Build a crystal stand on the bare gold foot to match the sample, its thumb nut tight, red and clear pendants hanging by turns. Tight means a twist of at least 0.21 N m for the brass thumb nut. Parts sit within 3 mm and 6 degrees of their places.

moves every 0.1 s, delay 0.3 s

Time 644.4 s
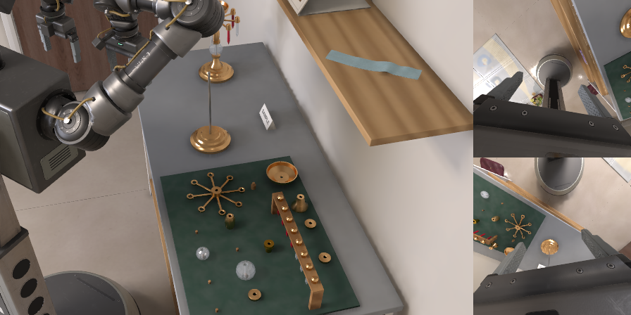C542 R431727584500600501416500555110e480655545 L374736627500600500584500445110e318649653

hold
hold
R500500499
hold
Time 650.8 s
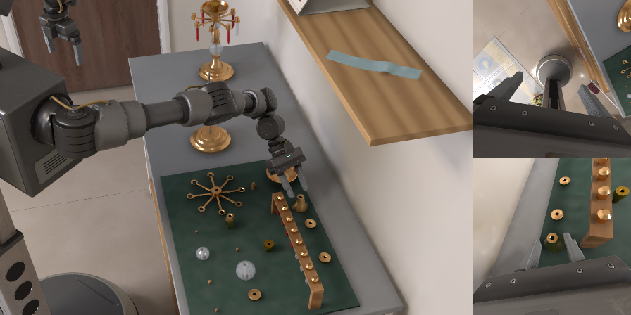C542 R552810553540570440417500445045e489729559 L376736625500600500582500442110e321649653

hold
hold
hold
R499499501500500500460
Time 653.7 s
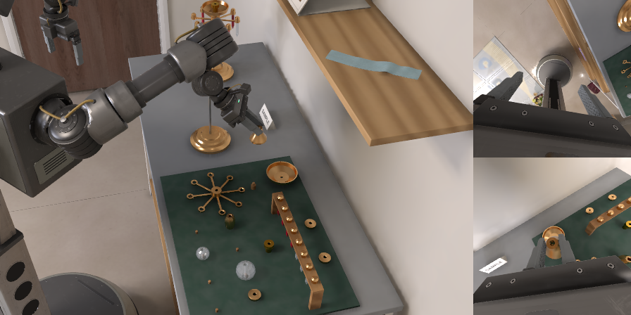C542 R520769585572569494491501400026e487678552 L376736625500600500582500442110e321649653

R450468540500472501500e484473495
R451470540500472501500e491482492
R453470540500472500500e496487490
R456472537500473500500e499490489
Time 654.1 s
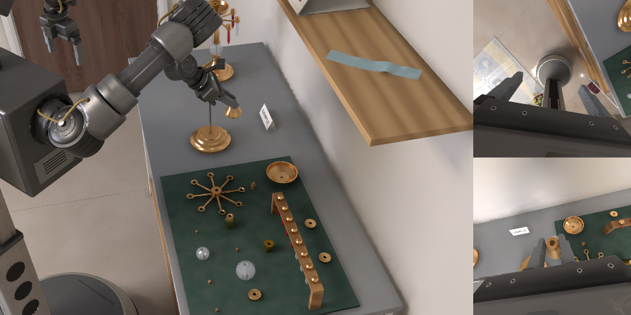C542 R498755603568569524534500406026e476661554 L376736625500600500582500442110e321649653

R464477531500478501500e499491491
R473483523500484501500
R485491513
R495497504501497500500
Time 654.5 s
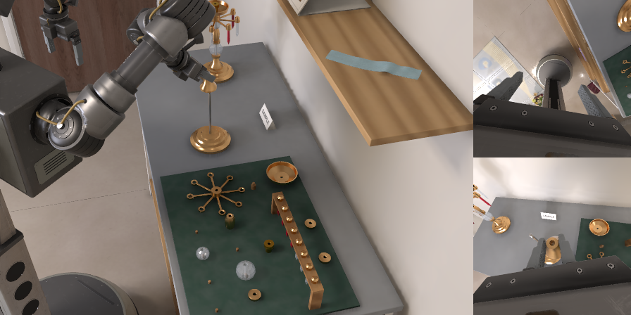C542 R482745616557569545563499422026e474657552 L376736625500600500582500442110e321649653

hold
hold
R500500500
hold
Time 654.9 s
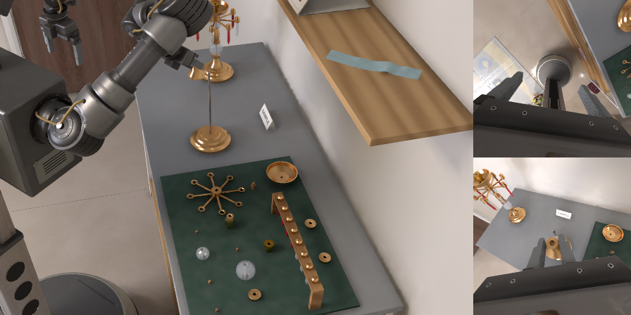C542 R475740623549569553573500432026e474655551 L376736625500600500582500442110e321649653

hold
hold
hold
R507500507
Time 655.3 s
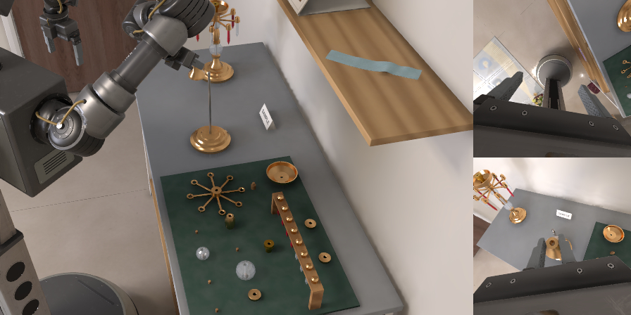C542 R475740623549569553573500432026e474656550 L376736625500600500582500442110e321649653

R514501515
R520501521
R520501521500500500500
R515501516
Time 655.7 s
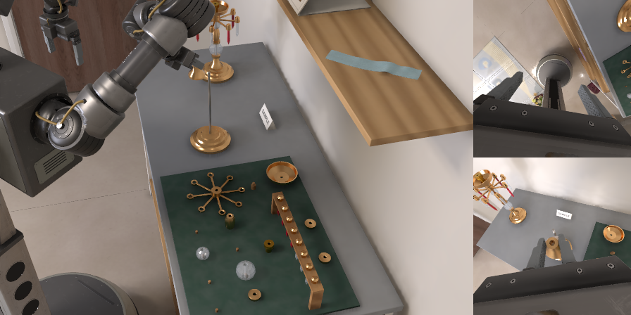C542 R475740623549569553573500432026e474656550 L376736625500600500582500442110e321649653

R509501510
R503502504
R500503501
R499504500
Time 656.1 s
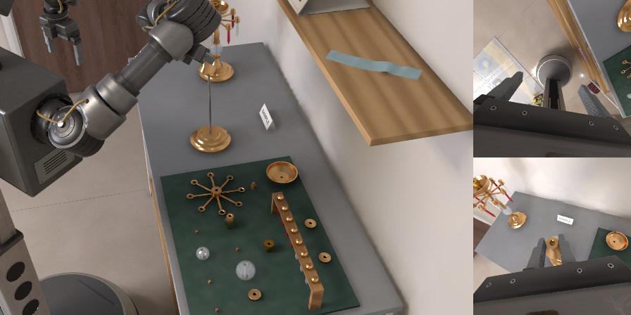C542 R483741631549570552573500432026e478661551 L376736625500600500582500442110e321649653

R500505500
R500507500
R500507499
R499505499
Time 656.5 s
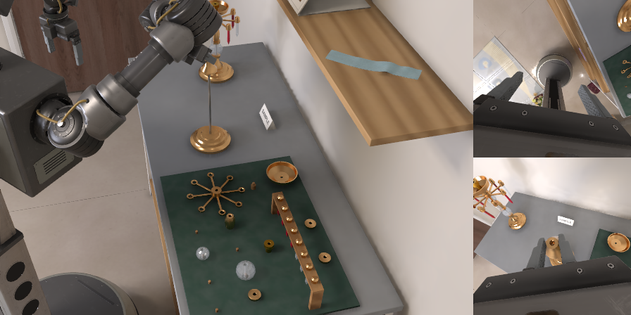C542 R484742632549569553573500432026e478662552 L376736625500600500582500442110e321649653

hold
hold
hold
R500512500
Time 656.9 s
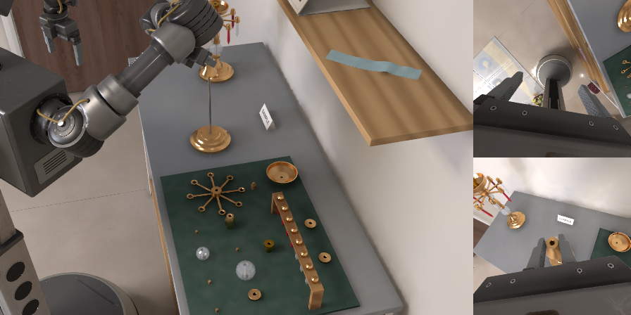C542 R484744632549569553573500432026e479664553 L376736625500600500582500442110e321649653

R500525500
R500538500e511531512
R500544500
R500547500
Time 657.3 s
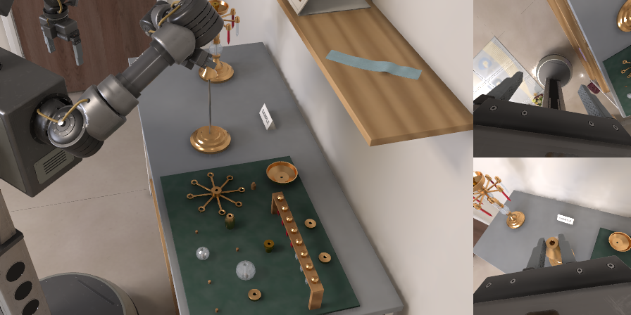C542 R484747632549569553573500432026e479664553 L376736625500600500582500442110e321649653

R500547500e509539513
R499547500e511545510
R500548500
R500549500
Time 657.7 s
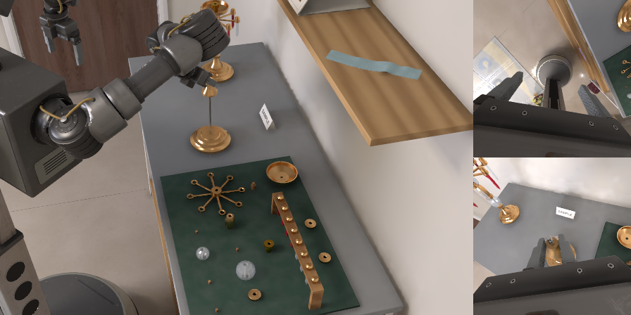C542 R484765632549569553573500432026e483677559 L376736625500600500582500442110e321649653

R500548500e506543505
R499547500e506545502
R499545500e505542501
R500539500e502532501
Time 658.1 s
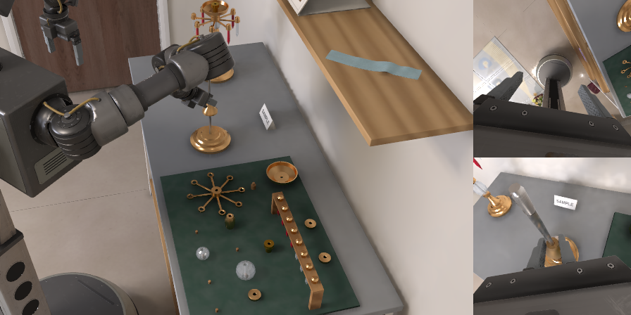C542 R484784632549569553573500432026e486695562 L376736625500600500582500442110e321649653

R500530500
R499521499
R499514500e502515497
R500507500
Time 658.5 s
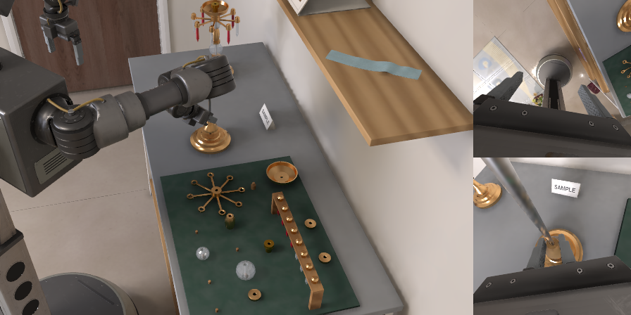C542 R484803632549569553573500432026e488713563 L376736625500600500582500442110e321649653

hold
hold
hold
R500502499499500500516
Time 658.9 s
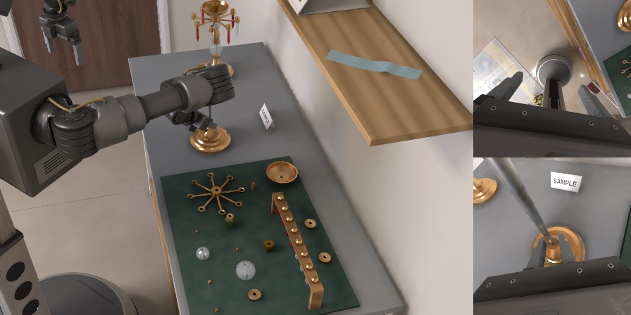C542 R484806632549569553573500432026e488717563 L376736625500600500582500442110e321649653

hold
hold
R500502500
hold
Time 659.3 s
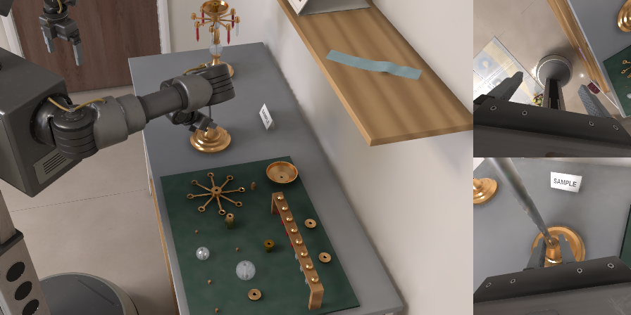C542 R484806632549569553573500432026e488717563 L376736625500600500582500442110e321649653

hold
hold
R494491493
R489483486
R488479477500498500500
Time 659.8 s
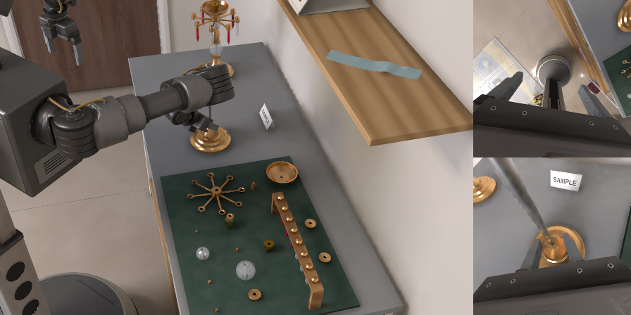C542 R484807632549569552573499432042e488717563 L376736625500600500582500442110e321649653

R492481468500497500503
R500486456500494500500
R507491445500491500505
R512497439500489501500
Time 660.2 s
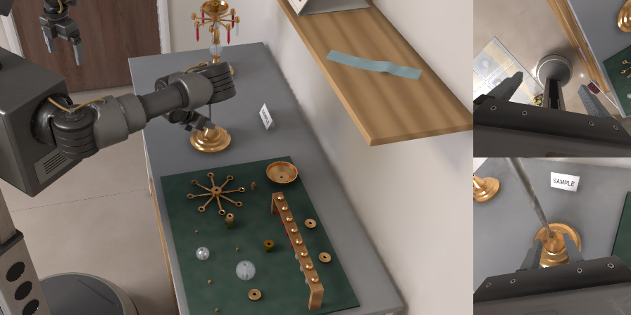C542 R480802627549570553574500433042e489714561 L376736625500600500582500442110e321649653

R514499439500489501500
R515501440500488501500
R516501441500488500503
R518500441501488499500
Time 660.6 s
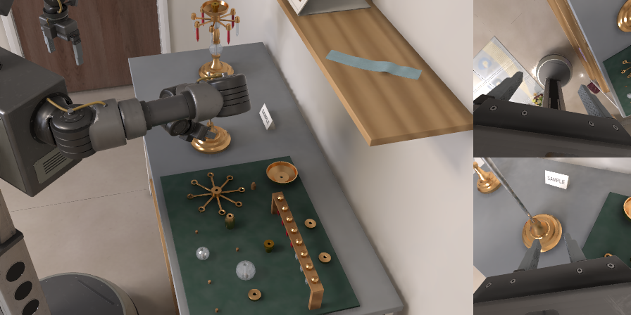C542 R481798608542570558581500441047e500712539 L376736625500600500582500442110e321649653

R519500438501489499500
R519500437501490500500
R517500436501491500500
R516500434501492500500
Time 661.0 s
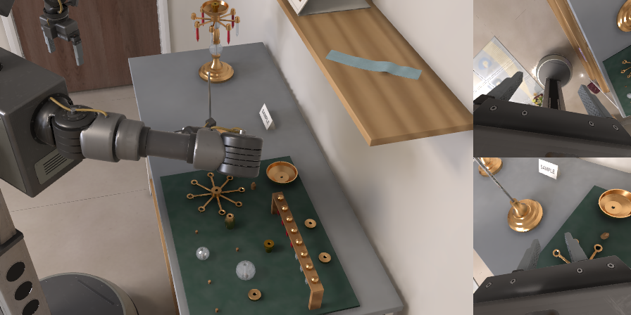C542 R487799584533570563589500454050e503720492 L376736625500600500582500442110e321649653

R515500434501493500503
R514499434500495500500
R513498435500497500500
R511498435e453484455
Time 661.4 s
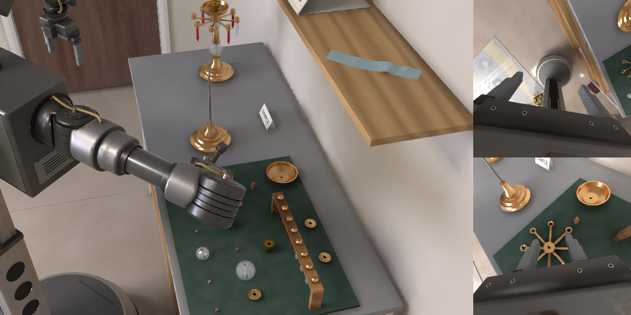C542 R494799558525570567594500466050e489717457 L376736625500600500582500442110e321649653

R511498434e454485462
R511498433e457484469
R511499434e463485477
R512501435e469488483
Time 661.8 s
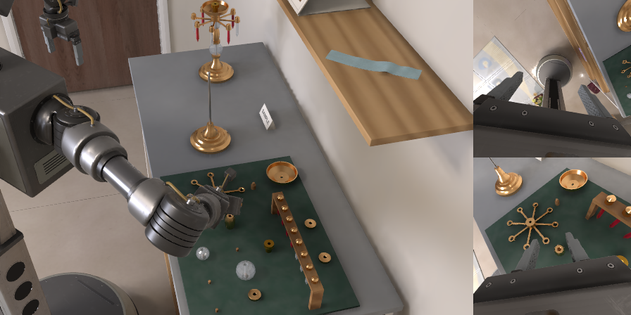C542 R499798531522569569596500470053e470711436 L376736625500600500582500442110e321649653

R513502435
R514506435
R515512436
R516519441500499500500
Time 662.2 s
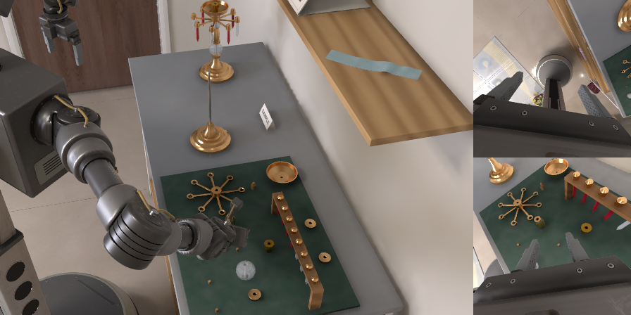C542 R503798504522569569596500470053e454705425 L376736625500600500582500442110e321649653

R517525445
R516526456
R513522467
R508514481
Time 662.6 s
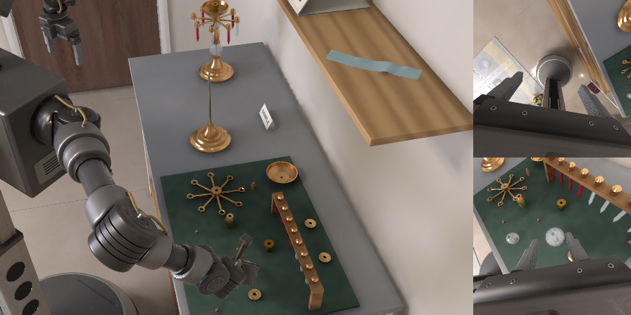C542 R509803476521569569596500471053e450706424 L376736625500600500582500442110e321649653

R503506492499500500500
hold
hold
hold
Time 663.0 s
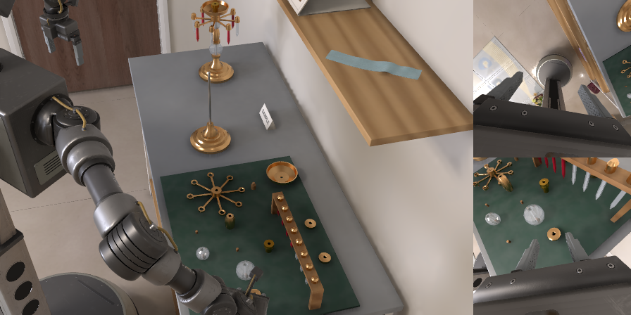C542 R513811464521569569596500471053e453712425 L376736625500600500582500442110e321649653

hold
R502507508
R504514516
R505516519e506516504
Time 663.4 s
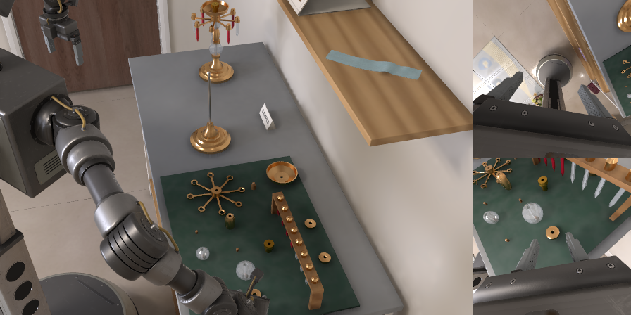C542 R513811464521570569596500472053e453712425 L376736625500600500582500442110e321649653

R504515516e506515504
R503513514
R503511511
R502506507
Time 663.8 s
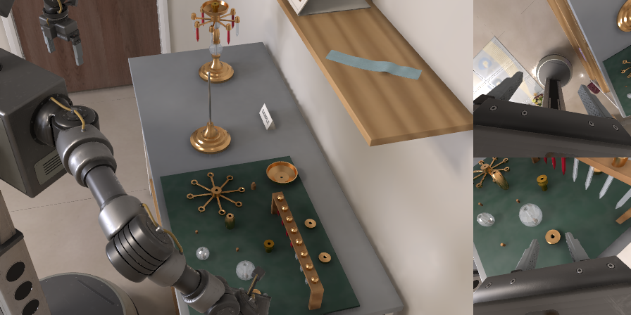C542 R515816469521569569596500472053e456717426 L376736625500600500582500442110e321649653

hold
hold
hold
R500500500500500500460
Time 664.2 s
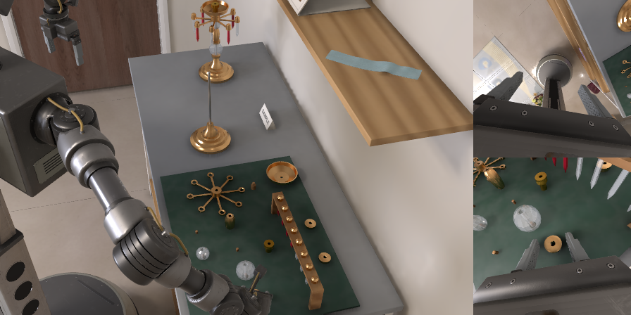C542 R516820473521569569596500472053e458720427 L376736625500600500582500442110e322649653

R500500500500500500460
R500500500500500500460
R500500500500500500464
hold
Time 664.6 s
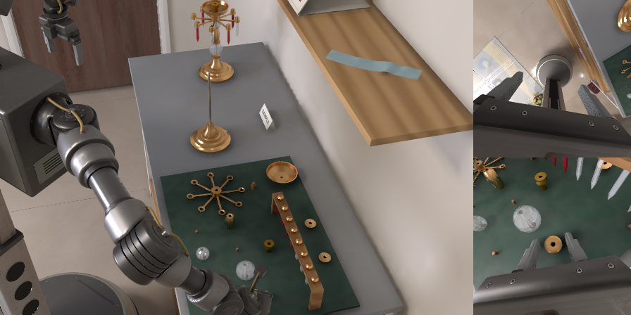C542 R516820473521570569596500472043e458720427 L376736625500600500582500442110e322649653

hold
R500488500
R499475502
R498461507
R497455516
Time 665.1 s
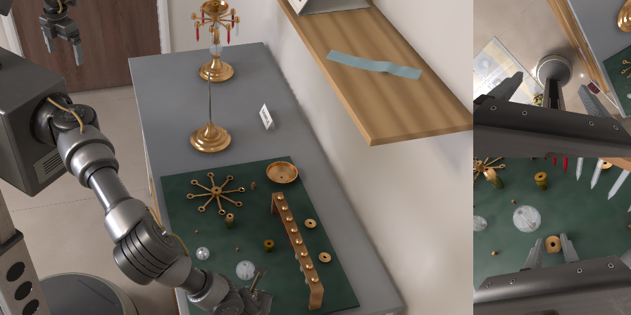C542 R516820473521570569596500472033e458720428 L376736625500600500582500442110e322649653

R496455530e489473495
R495462543501500500500e492480497
R493472554
R492480560
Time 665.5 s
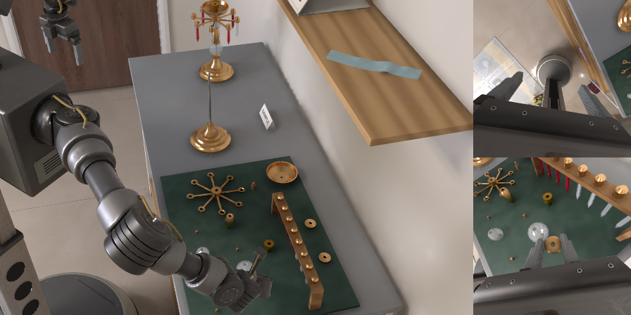C542 R515804477521570568596500471033e455709426 L376736625500600500582500442110e322649653

R492487563500501500500
R492491563
R491492564e523511513
R491492563
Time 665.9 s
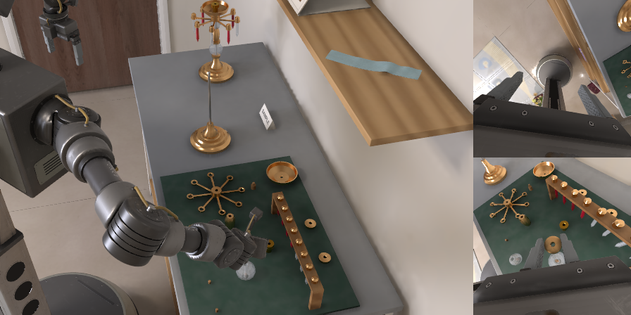C542 R513794499521570569596500471033e455703426 L376736625500600500582500442110e321649653

R490491564501500500500
R489491564
R489490564500501500500
R489490563
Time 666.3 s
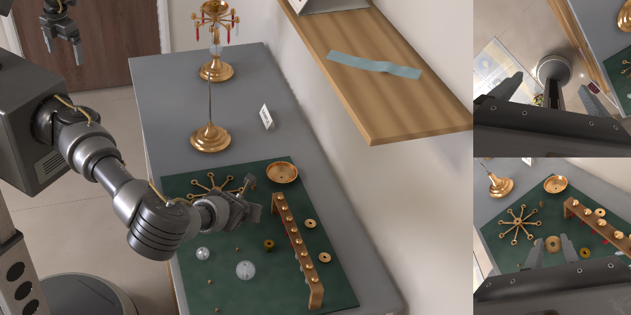C542 R510790524522570568595500470033e464707432 L376736625500600500582500442110e321649653

R489488563
R488486562
R487482561
R486479560
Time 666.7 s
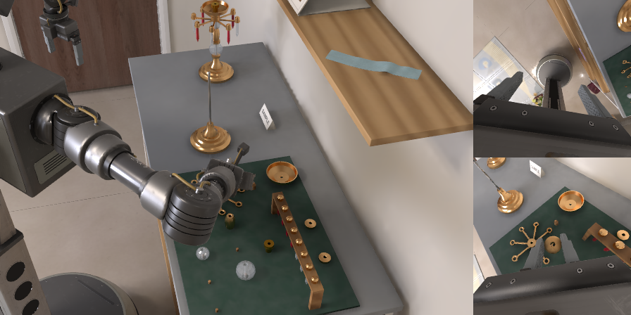C542 R506787550522570568595500469033e479711444 L376736625500600500582500442110e321649653

R487474558500501500500
R486471556e526497560
R486466555
R486464553
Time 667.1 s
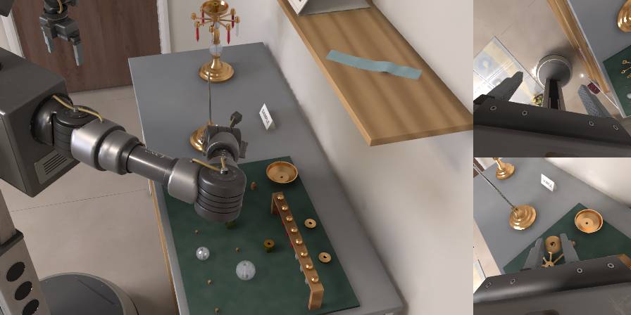C542 R502779574522570568595500469033e493715463 L376736625500600500582500442110e321649653

R485463550
R483462550500501500500
R483463551
R481466552e497472565
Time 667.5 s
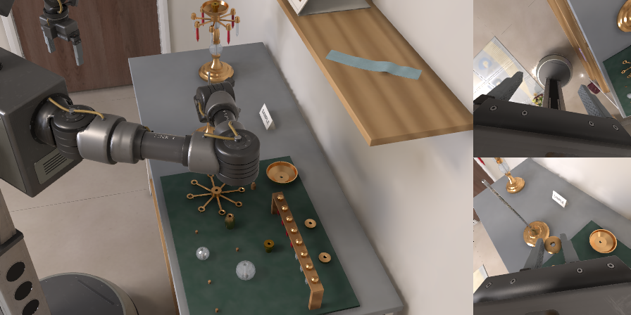C542 R497766596522569568595500469033e502713488 L376736625500600500582500442110e321649653

R480472552
R479479550
R481487541
R486494530
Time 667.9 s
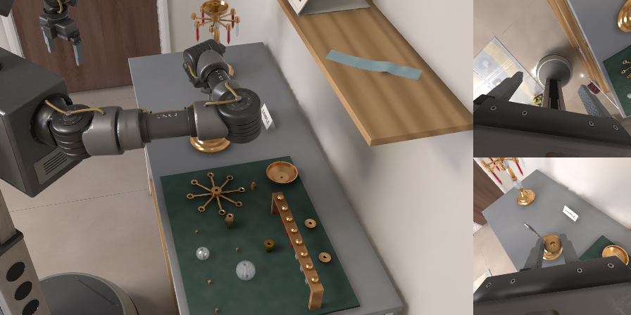C542 R490751617523570568595500468033e504703513 L376736625500600500582500442110e321649653

R492498515
hold
hold
hold
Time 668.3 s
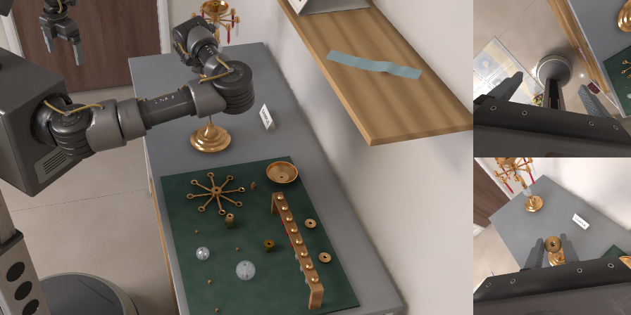C542 R484747633523570568595500468033e501698533 L376736625500600500582500442110e321649653

R500500500
hold
hold
hold
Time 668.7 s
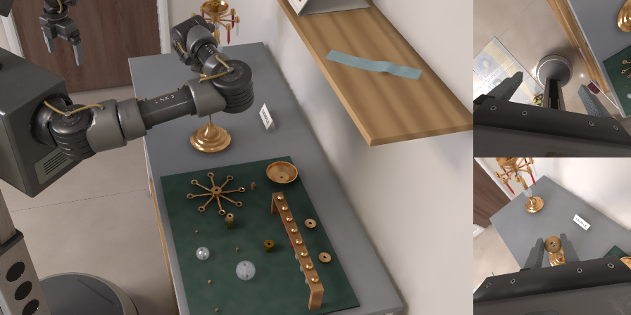C542 R483747633523569568595500468033e500698534 L376736625500600500582500442110e321649653

hold
R500504500
R500509500
R500512500
R500510500
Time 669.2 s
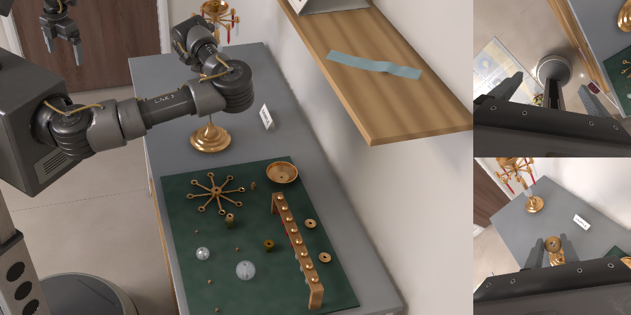C542 R483747633523570568595500468033e500698534 L376736625500600500582500442110e321649653

R500506500
hold
hold
hold
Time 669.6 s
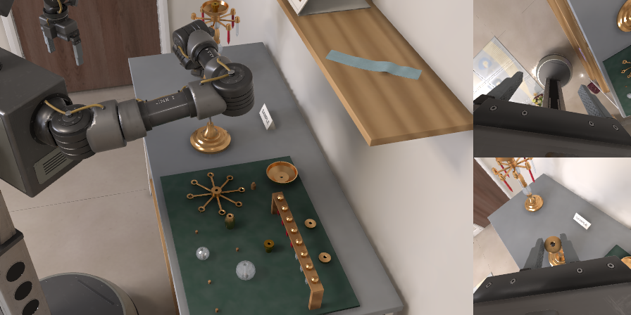C542 R483751633523570568595500468033e501701534 L376736625500600500582500442110e321649653

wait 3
R499500501
hold
hold
R499511501
R499524501
R499538501
R500544501e503525499
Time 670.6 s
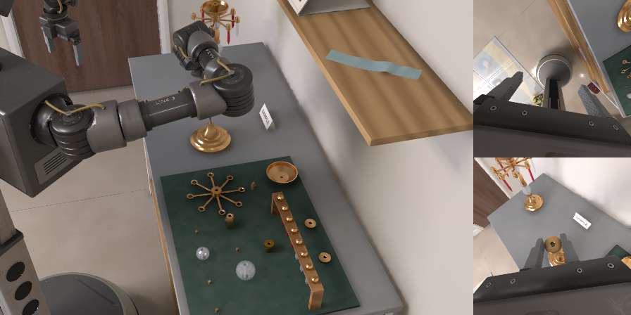C542 R483751633523570568595500468033e501700534 L376736625500600500582500442110e321649653

R499546501
R499547500
R499547501
R499548501
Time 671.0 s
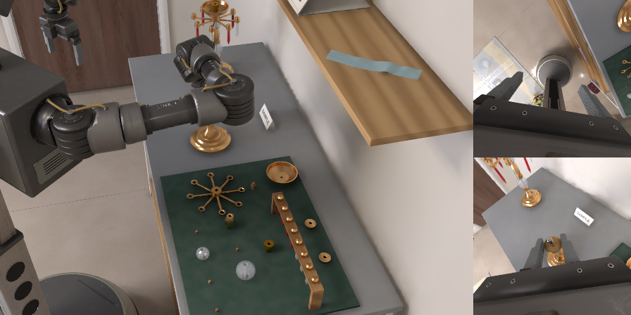C542 R483764633523570568595500468033e501708534 L376736625500600500582500442110e321649653

R499548501
R499546500
R499538500
R499529500
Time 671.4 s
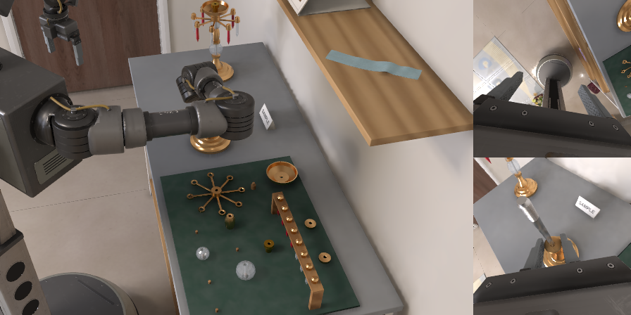C542 R483783633523570568595500468033e501721533 L376736625500600500582500442110e321649653

R499520500
R499514500
R499508500e499501502
Re500499501
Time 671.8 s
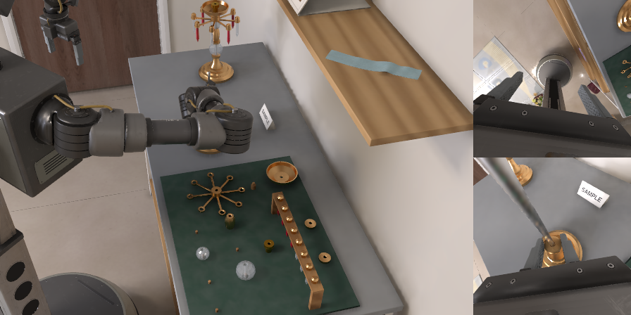C542 R483798633523570568595500468033e500731532 L376736625500600500582500442110e321649653

hold
R499502500499500500500
hold
hold
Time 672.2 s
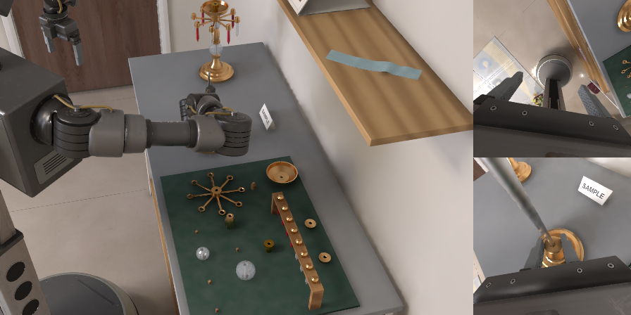C542 R483802633524569569595500468033e500733532 L376736625500600500582500442110e321649653

hold
R499502500499500501516
hold
hold
R500500500
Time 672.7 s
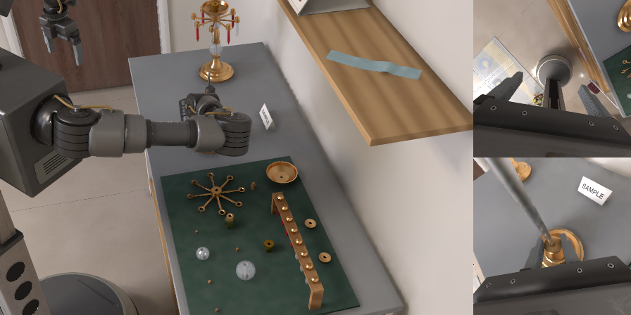C542 R483802633524569568595500467033e500733533 L376736625500600500582500442110e321649653

hold
hold
hold
hold
hold
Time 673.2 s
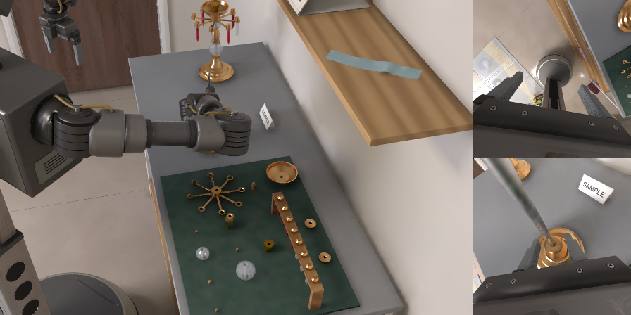C542 R483802633523570568595500467049e500733533 L376736625500600500582500442110e321649653

hold
R498492492
R497486484
R498484474
R500488466
R504492455
R508495445
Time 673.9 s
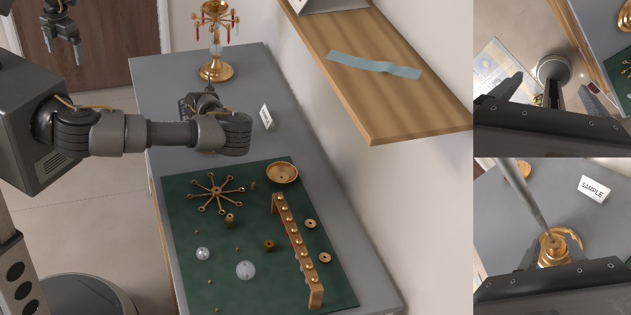C542 R483800630523570568595500467049e500731530 L376736625500600500582500442110e321649653

R510498439
R511500437
R512501436
R513502436
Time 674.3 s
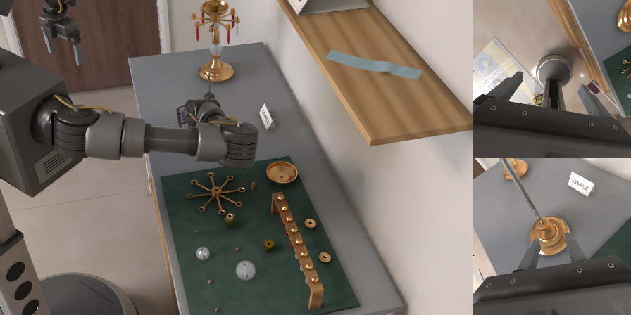C542 R484796613523570568595500467049e503729514 L376736625500600500582500442110e321649653

R513502438
R513503437
R512503437
R512503437
